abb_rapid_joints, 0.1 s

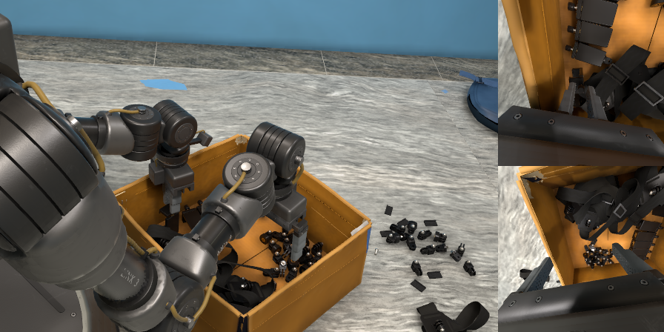R joints 22 -3 -11 86 1 -102 10, 557 -181 217, 10 0 -100, 0 100 0, 110. L joints 29 -12 -16 50 14 -81 169, 563 88 103, 0 0 -100, -30 -95 0, 21. Torso joints 213. Camera -122 -653 1064, 60 48 -64, 67 -73 8
T_ROB_R: MoveAbsJ [21.6,-2.6,-10.6,86.4,1.1,-102.5,9.7], vmax, fine, tool0;
T_ROB_R: g_MoveTo 110.0;
T_ROB_L: MoveAbsJ [29.2,-11.9,-16.0,49.6,14.0,-80.5,168.6], vmax, fine, tool0;
T_ROB_L: g_MoveTo 21.0;
Set_torso [213.1];

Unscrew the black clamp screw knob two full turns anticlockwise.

T_ROB_R: MoveAbsJ [21.5,-2.6,-10.6,86.3,1.1,-102.3,9.7], vmax, fine, tool0;
T_ROB_L: MoveAbsJ [28.2,-11.1,-18.3,57.3,16.8,-87.2,165.2], vmax, fine, tool0;
